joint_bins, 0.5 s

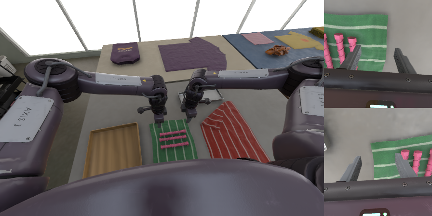R joints 93 46 -114 107 -68 -4 60, 435 -206 876, -1 0 -100, -100 0 1, 67. L joints 92 4 -112 89 -68 2 85, 428 -32 876, 0 0 -100, 100 0 0, 66. Torso joints 765. Base. Head -8 56. Camera 128 -11 1463, 55 -8 -83, -14 -99 0

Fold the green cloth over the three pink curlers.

126 120 129 121 128 130 129 155 128 130 127 123 129 130 121 153 128 128 128 128 128 128
